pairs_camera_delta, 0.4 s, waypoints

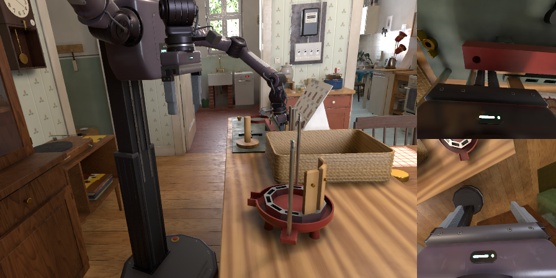R -55 -85 624, 6 95 31, -41 31 -86, 110. L 379 -14 1309, 21 93 29, 10 -32 94, 6. Base. Camera 447, -6 -95 -31

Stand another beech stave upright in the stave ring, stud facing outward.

R: position x=+0 y=+0 z=+0 | L: position x=-4 y=-24 z=-7 grip=-6 | base forward=+0 left=+0 turn_left=+0.0
